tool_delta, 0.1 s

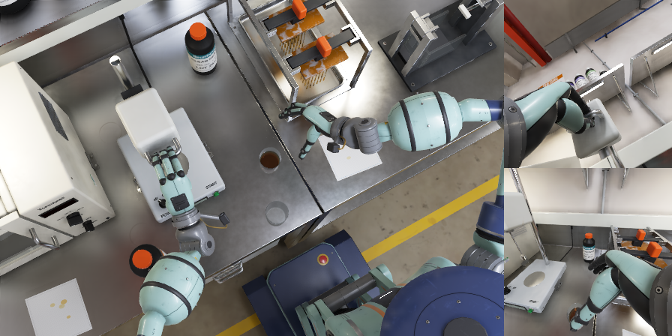R 113 1207 414, -51 84 -19, -39 -3 92, 96, tips 15 -10 124, 21 104 124, 4 104 125, -12 105 122. L -182 1094 331, -36 20 91, 7 98 -18, 0, tips 16 -43 124, 20 -51 124, 5 -47 121, -12 -49 122. Camera 1471, 1 97 26, 100 -1 0

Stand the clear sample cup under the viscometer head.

R477505547498515503500t500500500m500500500r500500500 L501500498499500500500t505463479i500520489m500504498r500500500
